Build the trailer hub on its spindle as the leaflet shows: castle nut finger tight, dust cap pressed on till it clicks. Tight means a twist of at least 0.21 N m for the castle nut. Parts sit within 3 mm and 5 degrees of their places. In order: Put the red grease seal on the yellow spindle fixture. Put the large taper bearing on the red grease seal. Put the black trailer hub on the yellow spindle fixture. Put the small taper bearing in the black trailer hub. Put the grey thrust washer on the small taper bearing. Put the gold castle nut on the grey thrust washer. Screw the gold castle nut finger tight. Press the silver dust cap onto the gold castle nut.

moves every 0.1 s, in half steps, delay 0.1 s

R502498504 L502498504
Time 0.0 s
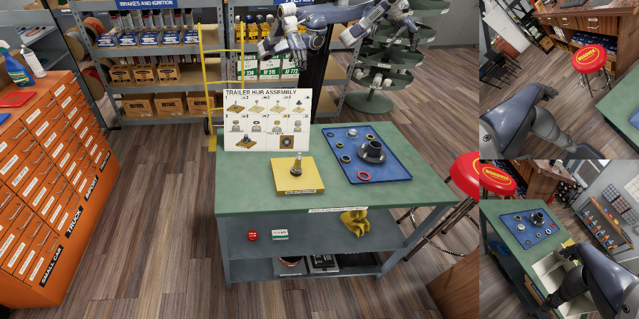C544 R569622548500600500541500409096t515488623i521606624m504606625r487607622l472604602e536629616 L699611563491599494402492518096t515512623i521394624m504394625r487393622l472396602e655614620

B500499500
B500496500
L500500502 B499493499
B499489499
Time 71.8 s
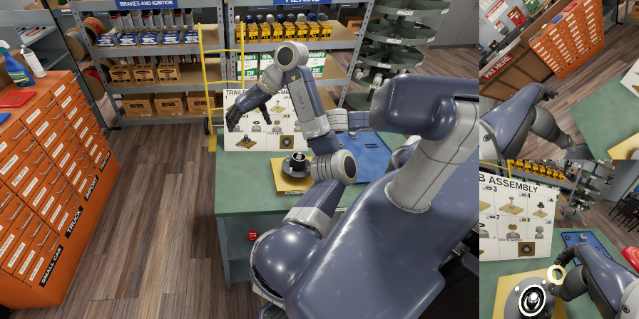C544 R569658440472595517551500586038t515519624i524572626m507572625r490542556l478542551e646613415 L507611407508599507600493497096t515512623i521394624m504394625r487393622l472396602e559614358

R462508476499486502500e475508514
R482512487e488510508
R494508493500498500500
hold
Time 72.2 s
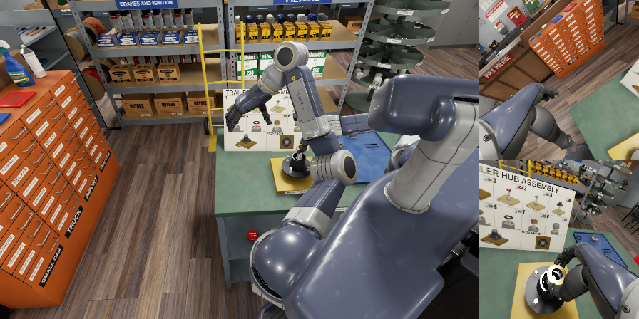C544 R560660434470594513542500591038t515519624i524572626m507572625r490542556l478542551e639613419 L507611407508599507600492497096t515512623i521394624m504394625r487393622l472396602e559614357

hold
hold
hold
R498506499
R498514499
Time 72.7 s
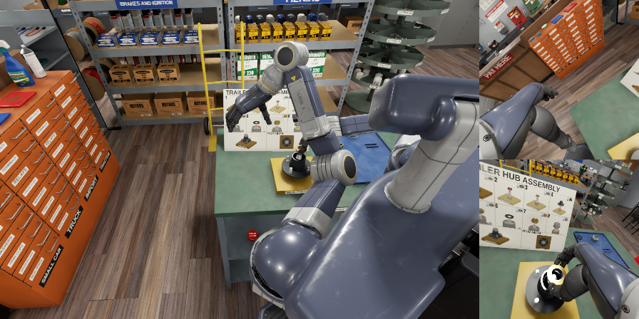C544 R560661434470594514542500591038t515519624i524572626m507572625r490542556l478542551e639614419 L507611407508599507600492497096t515512623i521394624m504394625r487393622l472396602e559614357

R498520499
R497524497
R499522496
R499516496
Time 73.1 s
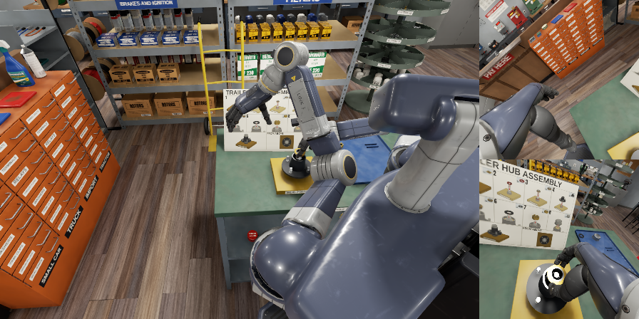C544 R559666434470595513542500591038t515519624i524572626m507572625r490542556l478542551e639617420 L507611407508599507600492497096t515512623i521394624m504394625r487393622l472396602e559614357

R499508496
hold
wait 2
Rt500513498i499494499m499496499r500501500
Rt500504501i499504502m499488494
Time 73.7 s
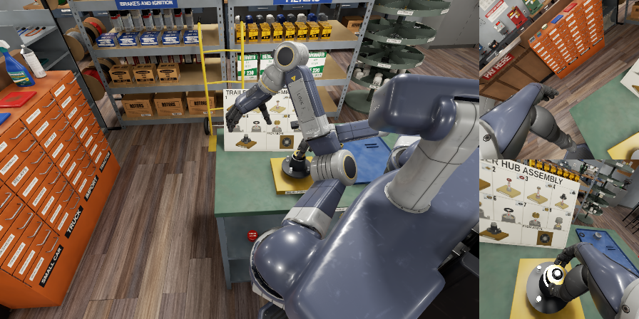C544 R559668434470594513542500591038t515519624i524572626m507572625r490542556l478542551e638618420 L507611407508599507600492497096t515512623i521394624m504394625r487393622l472396602e559614357

Rt500492502i498518502m499477478r500499502l500499501
Rt501478501i496528499m499471460r500499504l501499504
Rt500478499i495526497m499475459r500498508l501498506
Rt499483497m500487472r500498505l501498506
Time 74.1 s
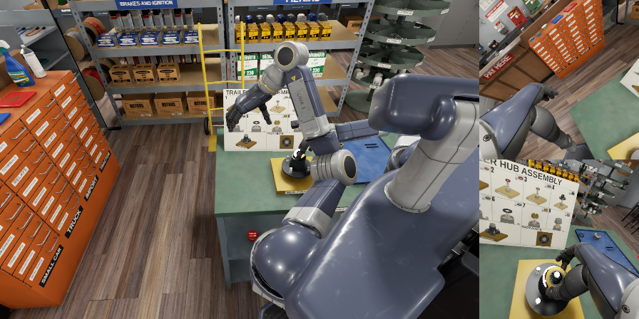C544 R560668435470594514542500591053t516505626i522590628m506557607r490542558l478541552e639618420 L507611407508599507600493497096t515512623i521394624m504394625r487393622l472396602e559614357

Rt499489497i495506498m501499488r500500502
Rm501500493r500500502l500499502
R502500499i498502499l500500502
Rm500500498r500500502
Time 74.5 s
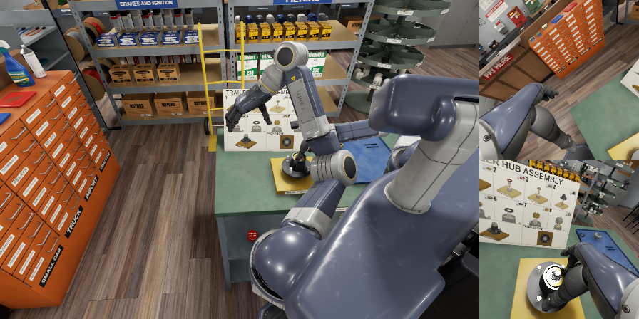C544 R559668434470594513542500591071t515488623i515605624m506544575r490540564l479539558e638618420 L507611407508599507600492498096t515512623i521394624m504394625r487393622l472396602e559614357

R499494498t500508501i500488501
R499482496t500512501i500483499r500500501e502486499
R502468501500498500500t500514501i500485496e511480495
R509452510501494498500t500511496i500487485e519474488
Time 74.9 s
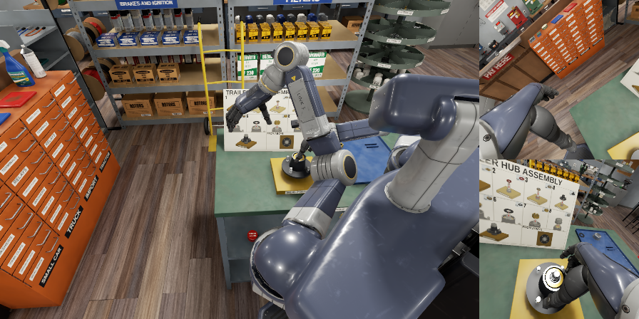C544 R559666434470594513542500591058t515495624i515593625m506544574r490540566l478539560e639616420 L507611407508599507600492497096t515512623i521394624m504394625r487393622l472396602e559614357

R525456528501486496500t500512490i501490485e544478473
R545476556502476493500t501512483i500497492e580496452
R564498577501468489500t501508490i500500498e592512438
R572516585501462489500t500502501i501496497m500500499r500500499l501500499e584516430
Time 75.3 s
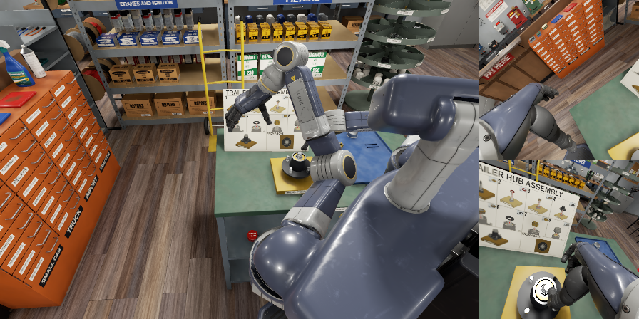C544 R567658444473596510528498596033t516514611i515580610m506544574r490540566l478539560e654613410 L507611407508599507600492497096t515512623i521394624m504394625r487393622l472396602e559614357

R574528589503460489500t500501497i501499497m500500501r500500501l501500500e567524437
R572534592504460486500t499502498i500499500m501500500r500500499e548526451
R572536590502460487500t500500496i500502500m500500501r500500501e531524464
R571538588503460489500t500500498e517524480
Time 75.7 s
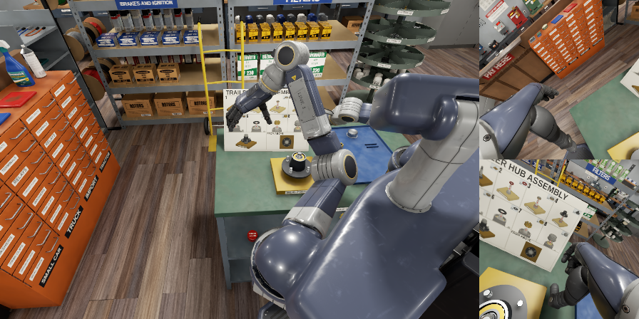C544 R581664462479598504502496600030t516516609i516578607m506544574r490540566l479539560e664617400 L507610407508599507600493497096t515512623i521394624m504394625r487393622l472396602e559614358

R572538590503462489500
R574538589503462489500
R571538588503460489500
R571542588504460486500
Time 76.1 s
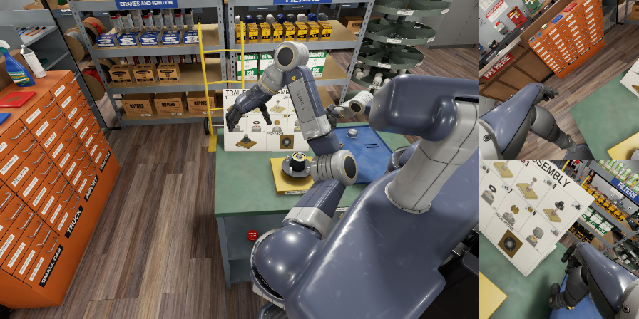C544 R598672482487599500471496596030t516516607i516579607m506544575r490540566l479539560e666623399 L507611407508599507600492497096t515512623i521394624m504394625r487393622l472396602e559614358

R567546583504464486500e456538542
R561550576503466489500e444530550
R549550561502472491500
R534550540502480493500
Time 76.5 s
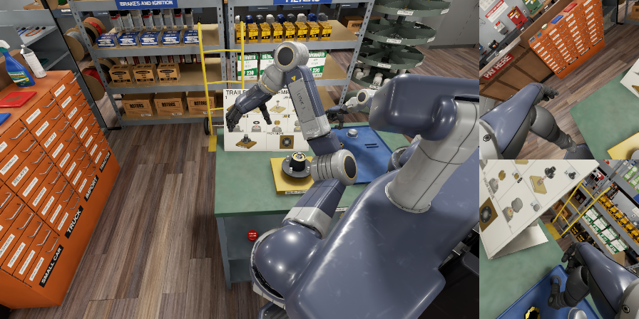C544 R615684503497600499443499582030t516516607i516579607m506544575r490540566l479539560e653632410 L507611407508599507600493497096t515512623i521394624m504394625r487393622l472396602e559614358

R519544522503486495500
R509532508
R502518499
hold
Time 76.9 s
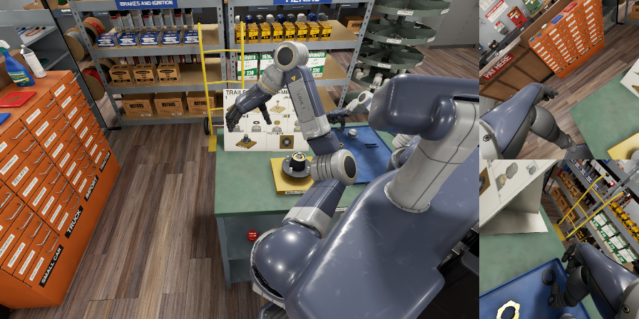C544 R619693508499600499437500577030t516516607i516579607m506544575r490540566l479539560e647636413 L507611407508599507600493497096t515512623i521394624m504394625r487393622l472396602e559614357

hold
R499498496
hold
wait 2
R499506496
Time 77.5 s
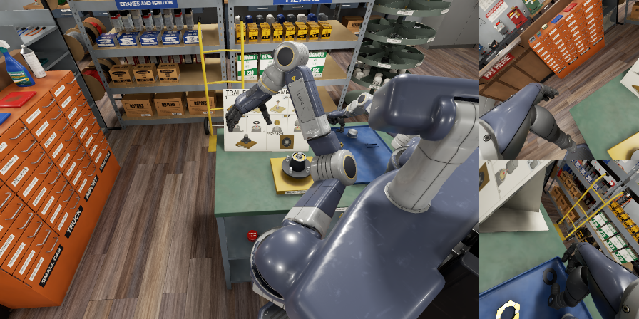C544 R619694508499600500437500578030t516516607i516579607m506544575r490540566l479539560e647636413 L507611407508599507600492497096t515512623i521394624m504394625r487393622l472396602e559614358

R501518496
R501532496
R501542496
R499536496
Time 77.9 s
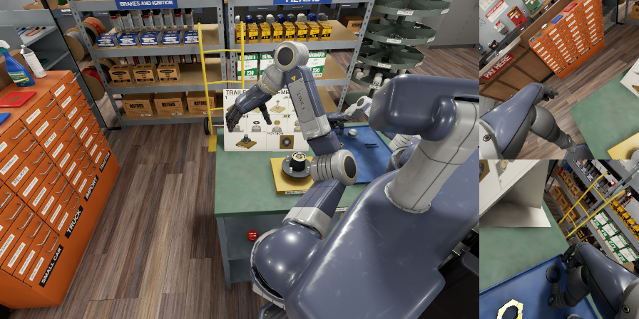C544 R619701508499600500437500578030t516516607i516579607m506544575r490540566l479539560e645640413 L507611407508599507600492497096t515512623i521394624m504394625r487393622l472396602e559614358

R498524494t500502499i500496500
R499510496t500504499i500495500
R499502496t500504499
R499500496t501505500i501495501
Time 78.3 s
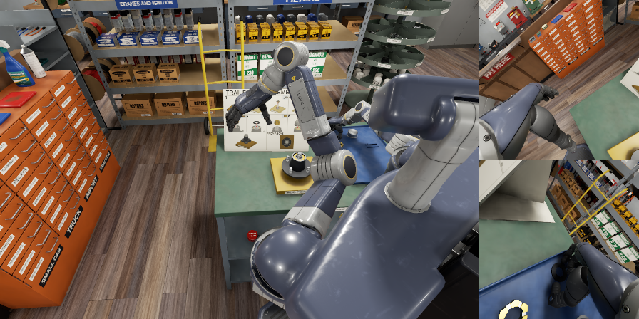C544 R619704508499600500437500577026t516519606i516575607m506544575r490540566l479539560e644642413 L507611407508599507600492497096t515512623i521394624m504394625r487393622l472396602e559614358

Ri501495500
Ri500495500
Rt500497500i499500500
Rt499500499i500498499m500500499r500500499l500500499
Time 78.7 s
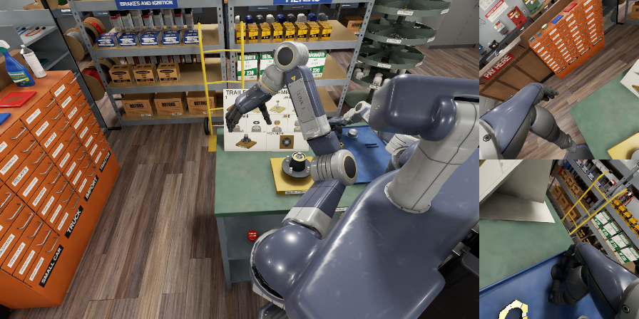C544 R619704508499600500437500578021t517521607i517571607m506544575r490540566l479539560e644642413 L507611407508599507600492497096t515512623i521394624m504394625r487393622l472396602e559614358

Rt500502499i501497499m500500497r500500497l500500497
Ri501496499
Rt500503500m500500497r500500497l501500497
Rt500503499m500500497r500500497l501500497
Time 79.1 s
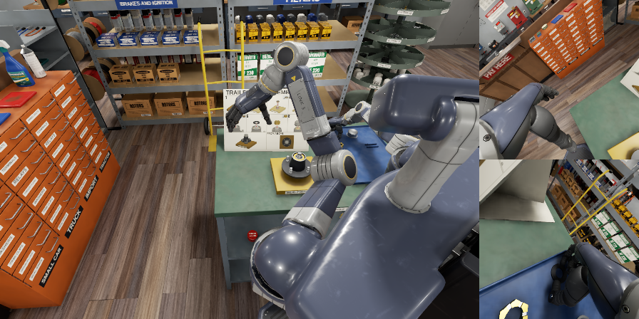C544 R619704508499600500437500578021t517521606i517570607m506544572r490540563l479539557e644642413 L507611407508599507600492497096t515512623i521394624m504394625r487393622l472396602e559614358

Rm500500497r500500497
Rm500500497r500500497l500500498
hold
Rm500500497r500501498l500501499
hold
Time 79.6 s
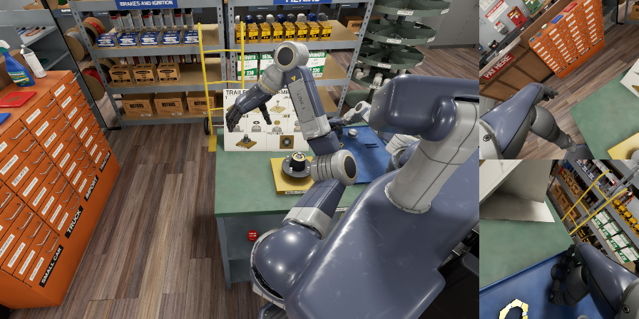C544 R619704508499600500437500578021t517522607i517571607m506544568r490540560l479539554e644642413 L507611407508599507600492497096t515512623i521394624m504394625r487393622l472396602e559614358

hold
R499494496m500501498r499501499l500501499
R499488496
R499482498
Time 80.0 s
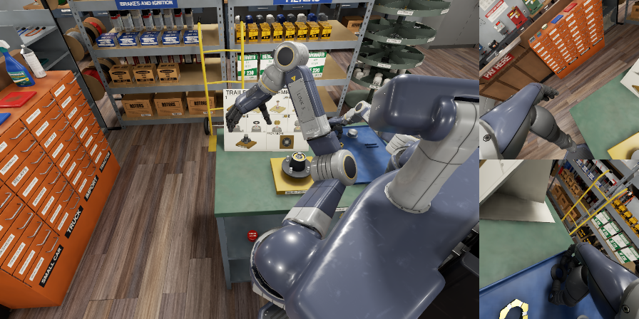C544 R619704508499600500437500578021t517522607i517571607m506544565r490541558l479541553e644642413 L507611407508599507600492497096t515512623i521394624m504394625r487393622l472396602e559614358

R499478496
R499472496
R498466494e507480502
R493450490e518472497
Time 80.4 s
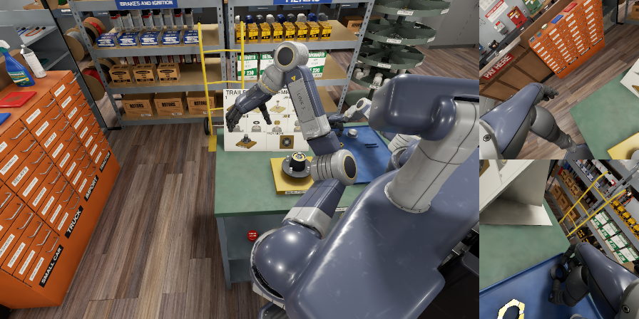C544 R619698508500600500437500578021t517522607i517571607m506545564r490541558l479541552e646639413 L507611407508599507600492497096t515512623i521394624m504394625r487393622l472396602e559614357

R486436481500502500500
R471424463500504500500
R457422444500506500500
R444434427500508500500e548458465
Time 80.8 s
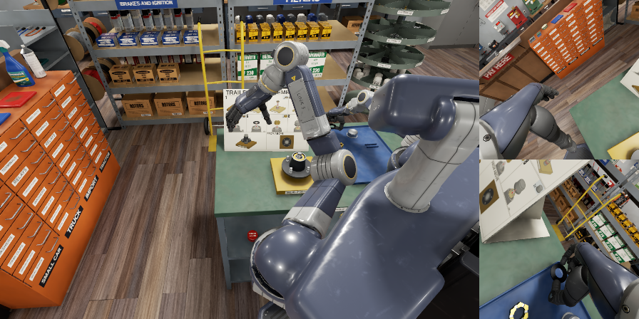C544 R614685502500600500439500579021t517522607i517571607m506545564r490541558l479541552e653634409 L507611407508599507600492497096t515512623i521394624m504394625r487393622l472396602e559614358

R434446417500510500500
R428458410498510501500
R426468409498510501500
R424472410498510501500e513462488
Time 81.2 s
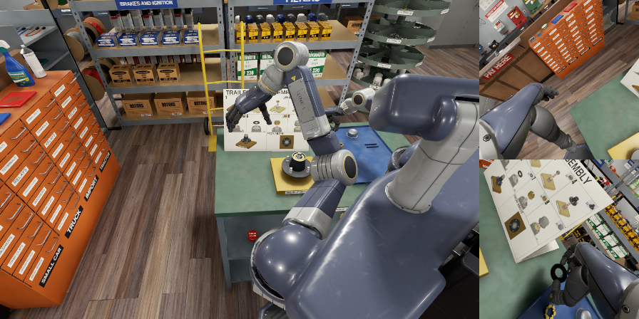C544 R598673481500600500446500584021t517522607i517571607m506545564r490541558l479541552e664623400 L507611407508599507600492497096t515512623i521394624m504394625r487393622l472396602e559614358

R424474410498510501500e507458494
R426472409498510501500e497462503
R425472407498510501500e489468512
R425474407501510502500e480472518
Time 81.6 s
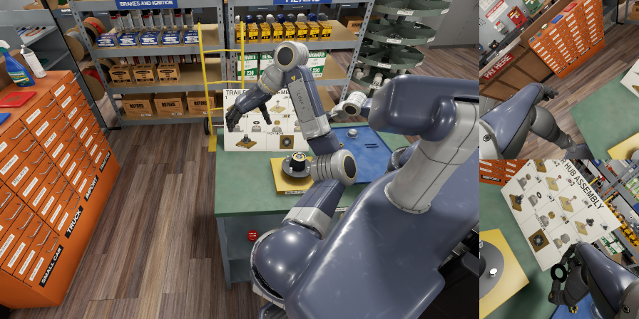C544 R584668464500600500451500587021t517522607i517571607m506545564r490541558l479541552e665616400 L507610407508599507600492498096t515512623i521394624m504394625r487393622l472396602e559614358

R426478409500510500500e474470526
R429480412498510501500e459476537
R433482417498510501500e453478540
R443492431498508501500e453482539
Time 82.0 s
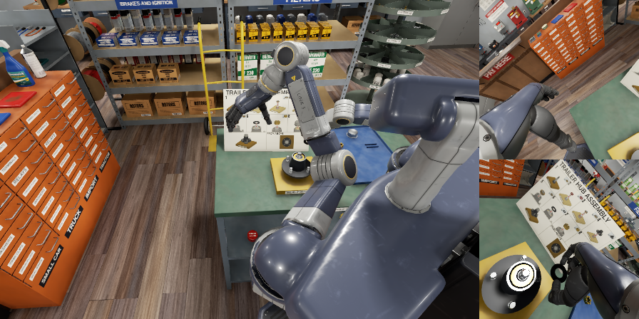C544 R568664444500600500458500591021t517522607i517571607m506545564r490541558l479541552e659609405 L507610407508599507600493498096t515512623i521394624m504394625r487393622l472396602e559614358

R455500446500506500500e457490533
R473506464e469496521
R488510481
R495506491498500501500
